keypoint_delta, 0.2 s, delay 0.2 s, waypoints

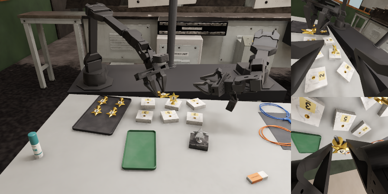R 57 405 762, 36 83 -43, 81 -5 59, 30. L 216 365 776, -78 24 57, 58 -4 81, 66. Camera 526, 0 49 87, 100 0 0

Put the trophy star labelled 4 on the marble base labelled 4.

R569481552555484510522488515 L500499501500503499500502499
